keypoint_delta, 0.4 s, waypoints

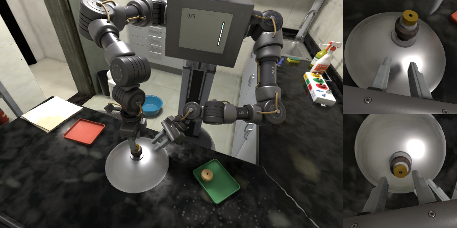R -105 512 400, 0 100 0, 13 0 99, 42. L -28 580 436, -69 64 -32, -42 0 91, 30. Camera 1418, 4 68 74, 100 -6 0

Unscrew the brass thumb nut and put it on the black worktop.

R500504501456500527543500472 L500500500
